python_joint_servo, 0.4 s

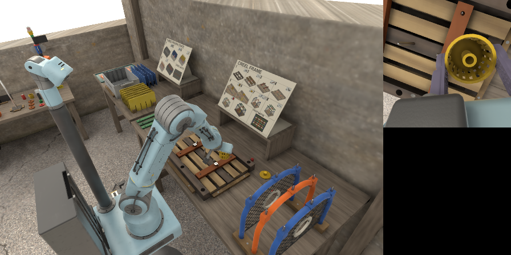R joints 32 24 41 129 18 1 -47, 524 63 161, 48 29 -83, 51 -86 -1, 52. Torso joints 497. Base. Camera -10 -622 950, 39 70 -60, 84 -54 -8
arm.servo_j([0.567, 0.427, 0.715, 2.259, 0.311, 0.026, -0.826])
arm.gripper.move(0.052)
torso.move(0.497)
base.move(0.000, 0.000, 0.000)

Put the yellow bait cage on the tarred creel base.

arm.servo_j([0.306, 0.286, 0.641, 2.351, 0.428, -0.021, -0.695])
arm.gripper.move(0.050)
